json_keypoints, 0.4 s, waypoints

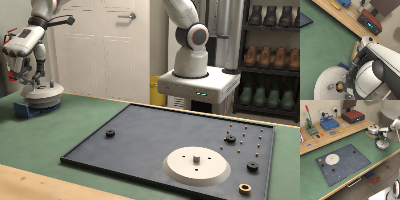R 676 -326 926, 2 0 -100, 100 8 2, 0, tips 24 50 155, 26 79 157, 9 63 91, -14 60 82, -31 59 74. Base. Camera 1359 528 1263, -81 -46 -36, -50 87 0
{"arm": {"points": [673.6, -325.1, 1045.7, 666.4, -326.3, 925.5, 686.3, -324.7, 926.0], "thumb": [24.3, 49.9, 154.6], "index": [26.2, 79.0, 156.5], "middle": [9.4, 62.9, 91.3], "ring": [-14.5, 59.6, 81.6], "little": [-30.9, 58.9, 74.2]}, "base": [0.0, 0.0, 0.000]}

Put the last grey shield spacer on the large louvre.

{"arm": {"points": [673.8, -325.2, 1026.7, 666.6, -326.4, 906.6, 686.6, -324.8, 907.0], "thumb": [25.1, 53.8, 153.3], "index": [26.9, 75.4, 154.7], "middle": [9.4, 62.9, 91.2], "ring": [-14.3, 59.3, 81.5], "little": [-30.0, 58.0, 74.9]}}
